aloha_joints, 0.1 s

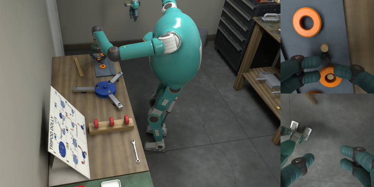R joints 70 96 -41 131 -69 96 -62, 307 -310 210, 0 0 -100, 47 -88 0, 40, tips 0 -29 145, 12 28 146, -12 28 146. L joints 79 31 -61 78 -104 95 66, 506 62 38, -2 1 -100, 99 11 -2, 17, tips 0 18 130, 12 -16 130, -12 -16 130. Torso joints 484. Base. Camera 47 1694 1187, 6 -75 -66, -99 -13 5
[1.378, 0.547, -1.070, 1.366, -1.815, 1.651, 1.153, 0.13, 0.000, 0.018, 0.130, 0.012, -0.016, 0.130, -0.012, -0.016, 0.130, 1.225, 1.682, -0.717, 2.283, -1.203, 1.670, -1.083, 0.31, 0.000, -0.029, 0.145, 0.012, 0.028, 0.146, -0.012, 0.028, 0.146, 0.484, 0.000, 0.000, 0.000]

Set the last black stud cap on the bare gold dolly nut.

[1.371, 0.546, -1.072, 1.366, -1.820, 1.642, 1.156, 0.14, 0.000, 0.017, 0.130, 0.012, -0.016, 0.130, -0.012, -0.016, 0.130, 1.224, 1.682, -0.718, 2.283, -1.204, 1.669, -1.084, 0.31, 0.000, -0.029, 0.145, 0.012, 0.027, 0.146, -0.012, 0.028, 0.146, 0.484, 0.000, 0.000, 0.000]
